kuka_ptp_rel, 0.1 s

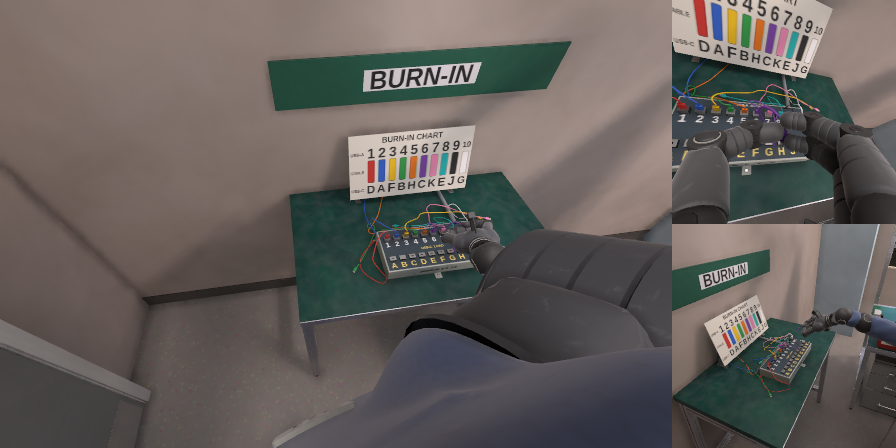R joints -37 6 41 134 -8 -55 107, 368 -698 232, 55 -60 -58, -56 -78 28, 0, tips 0 -12 158, 15 4 159, -15 11 161. Torso joints 941. Base. Head -35 50. Camera 114 -48 952, 53 -37 -77, -57 -82 0

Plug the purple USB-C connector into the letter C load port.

PTP_REL {A1 0.03, A2 -0.13, A3 -0.08, A4 0.17, A5 0.22, A6 -0.09, A7 -0.31}
GRIP(0.2)
